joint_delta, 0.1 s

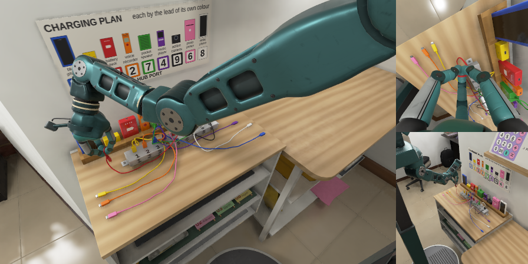R joints -27 42 58 34 -101 86, 529 277 123, 11 -5 -99, 58 -81 11, 0, tips 0 -8 155, 4 3 155, -7 4 154. Torso joints 763. Base. Camera 10 283 592, 61 -42 -67, -55 -83 1

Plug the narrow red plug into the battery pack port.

R494518445533555548504t500515493i484491489m516491491 B500500500
